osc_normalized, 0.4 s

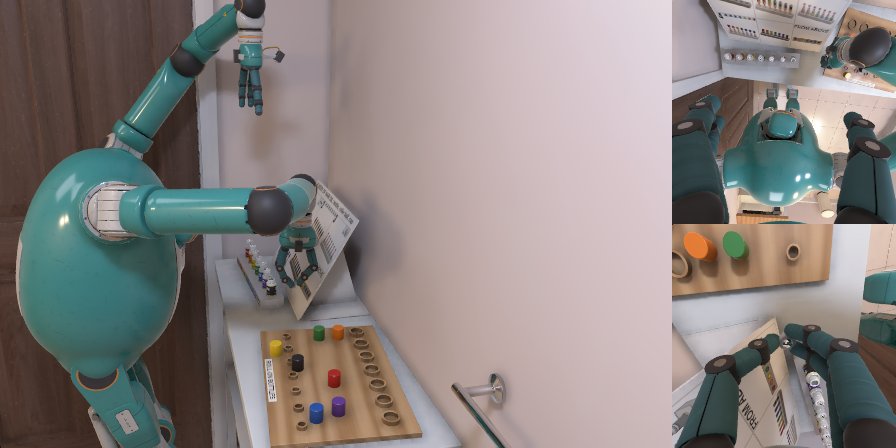R 403 -174 121, -7 1 -100, -97 21 7, 6, tips 0 -12 144, 12 9 145, -12 13 147. L 340 -4 528, 0 0 -100, 0 -100 0, 126, tips 0 75 145, 12 -74 147, -12 -74 147. Base. Camera 30 -1487 723, 32 89 -32, 94 -33 3

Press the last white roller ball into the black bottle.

[-0.115, 0.592, -0.009, -0.001, -0.009, 0.275, 1.00, 0.000, 0.000, 0.000, 0.000, 0.006, 0.002, 0.000, -0.011, -0.011, 0.000, 0.000, 0.000, 0.000, 0.000, 0.000, -1.00, 0.000, 0.000, 0.000, 0.000, 0.000, 0.000, 0.000, 0.000, 0.000, 0.000, 0.000, 0.000]
